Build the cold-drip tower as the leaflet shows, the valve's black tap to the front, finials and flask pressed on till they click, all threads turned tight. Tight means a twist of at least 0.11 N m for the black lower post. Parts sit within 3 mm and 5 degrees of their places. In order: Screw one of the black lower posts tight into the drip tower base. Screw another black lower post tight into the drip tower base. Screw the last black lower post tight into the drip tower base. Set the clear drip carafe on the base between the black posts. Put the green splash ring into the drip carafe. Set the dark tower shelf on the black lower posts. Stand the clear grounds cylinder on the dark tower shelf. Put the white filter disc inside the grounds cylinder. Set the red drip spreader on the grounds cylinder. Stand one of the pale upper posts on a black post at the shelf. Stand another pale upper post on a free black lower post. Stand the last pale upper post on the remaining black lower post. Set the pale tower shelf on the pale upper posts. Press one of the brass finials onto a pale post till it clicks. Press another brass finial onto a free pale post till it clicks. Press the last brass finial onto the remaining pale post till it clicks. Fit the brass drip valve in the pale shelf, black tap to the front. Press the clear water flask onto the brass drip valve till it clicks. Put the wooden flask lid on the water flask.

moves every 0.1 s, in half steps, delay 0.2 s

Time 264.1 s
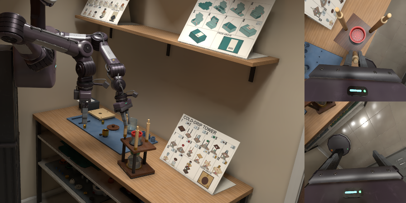C519 R442651596500600500522500403110e378556564 L486691678530594484454500411016e432596750

L496510502
L496508502
L498508500
L498508500
L496506502
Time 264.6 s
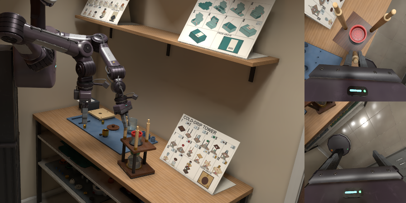C519 R442651596500600500522500403110e378556564 L486694678530594484454500411016e432598749

L496504502
hold
L498498502
hold
hold
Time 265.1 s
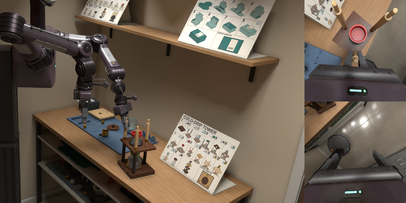C519 R442651596500600500522500403110e378556564 L486694678530594484454500411016e432598749

hold
hold
hold
L496498502500500498513
hold
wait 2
